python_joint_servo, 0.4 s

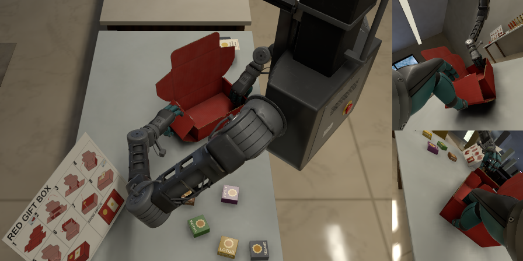R joints 21 64 -61 103 97 -39 -71, 371 -241 34, 3 4 -100, 13 99 5, 5, tips 16 36 124, 21 56 125, 4 55 125, -12 53 122. L joints 32 48 -65 91 142 -38 -103, 450 71 119, 9 -60 -79, -13 78 -61, 66, tips 15 -7 125, 21 -88 126, 4 -88 125, -12 -88 122. Torso joints 451. Base. Camera -321 872 1416, 41 -49 -77, -76 -65 1
right.servo_j([0.373, 1.125, -1.057, 1.797, 1.687, -0.683, -1.239])
right.gripper.move(0.005)
right.move_thumb(0.016, 0.036, 0.124)
right.move_index(0.021, 0.056, 0.125)
right.move_middle(0.004, 0.055, 0.125)
right.move_ring(-0.012, 0.053, 0.122)
left.servo_j([0.550, 0.836, -1.138, 1.593, 2.485, -0.655, -1.792])
left.gripper.move(0.066)
left.move_thumb(0.015, -0.007, 0.125)
left.move_index(0.021, -0.088, 0.126)
left.move_middle(0.004, -0.088, 0.125)
left.move_ring(-0.012, -0.088, 0.122)
torso.move(0.451)
base.move(0.000, 0.000, 0.000)

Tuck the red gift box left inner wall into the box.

right.servo_j([0.373, 1.128, -1.057, 1.799, 1.686, -0.683, -1.238])
right.gripper.move(0.000)
right.move_thumb(0.016, 0.051, 0.119)
right.move_index(0.020, 0.049, 0.122)
right.move_middle(0.004, 0.050, 0.123)
right.move_ring(-0.012, 0.051, 0.120)
left.servo_j([0.503, 0.795, -1.095, 1.538, 2.518, -0.691, -1.863])
left.gripper.move(0.067)
left.move_thumb(0.015, -0.006, 0.125)
left.move_middle(0.004, -0.087, 0.125)
left.move_ring(-0.012, -0.089, 0.122)
